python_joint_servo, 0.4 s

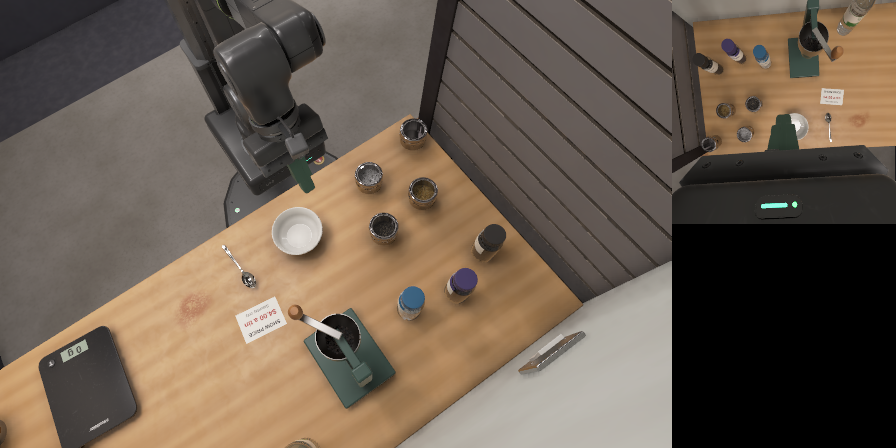R joints 1 7 65 1 89 -2, 494 -70 370, 34 1 -94, 2 -100 0, 0. Torso joints 402. Camera 828 -178 1030, -35 15 -93, 55 83 -7
arm.servo_j([0.019, 0.119, 1.131, 0.015, 1.545, -0.032])
arm.gripper.move(0.000)
torso.move(0.402)

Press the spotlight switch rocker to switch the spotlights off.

arm.servo_j([-0.070, 0.222, 1.115, -0.017, 1.242, 0.047])
